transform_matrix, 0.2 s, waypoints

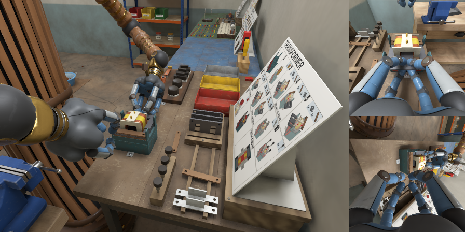R 476 -236 185, -6 70 -71, 66 56 50, 21, tips 0 -20 179, 20 0 179, 0 20 179, -20 0 179. L 456 1 90, 8 -89 -45, -68 -38 63, 10, tips 0 13 177, 14 2 177, -3 -16 179, -16 -3 180. Base. Camera 788 -573 542, -27 77 -58, 95 32 0
right matrix: -0.748 0.661 -0.060 0.476 0.438 0.559 0.704 -0.236 0.500 0.500 -0.707 0.185; gripper: 0.021; thumb: 0.000 -0.020 0.179; index: 0.020 0.000 0.179; middle: 0.000 0.020 0.179; ring: -0.020 0.000 0.179
left matrix: 0.734 -0.675 0.076 0.456 -0.257 -0.379 -0.889 0.001 0.629 0.633 -0.452 0.090; gripper: 0.010; thumb: 0.000 0.013 0.177; index: 0.014 0.002 0.177; middle: -0.003 -0.016 0.179; ring: -0.016 -0.003 0.180
base: 0.000 0.000 0.000

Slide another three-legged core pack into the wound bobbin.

right gripper: 0.022; thumb: 0.000 -0.021 0.179; middle: 0.000 0.021 0.179; ring: -0.021 0.000 0.179
left matrix: 0.733 -0.676 0.074 0.455 -0.268 -0.388 -0.882 0.000 0.625 0.627 -0.465 0.087; gripper: 0.012; thumb: 0.000 0.014 0.177; index: 0.015 0.003 0.177; middle: -0.003 -0.018 0.179; ring: -0.017 -0.003 0.180
